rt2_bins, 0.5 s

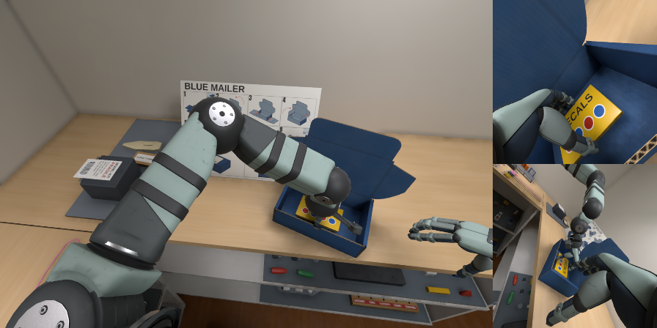R 443 -205 984, 7 25 -97, 25 93 26, 81, tips 12 -10 103, 18 89 104, 3 89 106, -11 90 102. L 526 9 847, -1 0 -100, -100 0 1, 73, tips 12 3 105, 18 -80 105, 3 -87 105, -11 -80 102. Base. Head 28 47. Camera 125 35 1415, 60 32 -73, 47 -88 0

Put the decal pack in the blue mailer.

0 128 128 128 128 128 128 0 128 128 128 128 128 128 128 128 128 128 128 128 128 128 123 128 128 128 71 129 128 129 128 128 128 128 128 128 128 127 128 128 128 128 128 128
